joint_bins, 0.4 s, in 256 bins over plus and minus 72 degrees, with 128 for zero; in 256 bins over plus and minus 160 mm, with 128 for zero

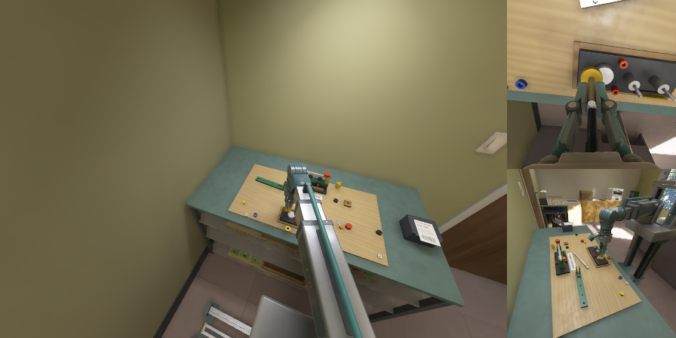R joints -23 91 61 48 0 -91 13, 574 220 116, 0 0 -100, 18 -98 0, 10. Torso joints 629. Base. Camera 32 200 844, 68 27 -69, 37 -93 0

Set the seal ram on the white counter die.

129 126 126 126 128 130 127 1 128 128 128 128
